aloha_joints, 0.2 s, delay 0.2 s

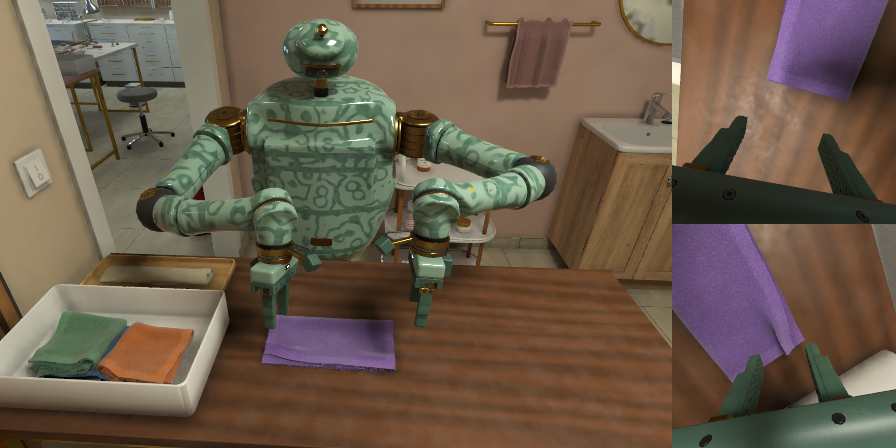R joints 84 19 -73 97 108 -124 41, 519 -54 96, 21 0 -98, 94 -27 20, 44. L joints 94 49 -82 107 117 -106 2, 512 217 123, 15 -7 -99, -99 -1 -15, 75. Torso joints 296. Base. Camera 1153 99 686, -86 -5 -51, -6 100 0
[1.647, 0.855, -1.423, 1.871, 2.039, -1.853, 0.032, 0.68, 1.457, 0.332, -1.276, 1.693, 1.887, -2.165, 0.711, 0.40, 0.296, 0.000, 0.000, 0.000]

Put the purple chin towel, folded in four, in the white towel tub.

[1.674, 1.045, -1.353, 1.805, 2.325, -1.907, -0.175, 0.91, 1.516, 0.261, -1.322, 1.611, 1.965, -2.166, 1.007, 0.43, 0.296, 0.000, 0.000, 0.000]
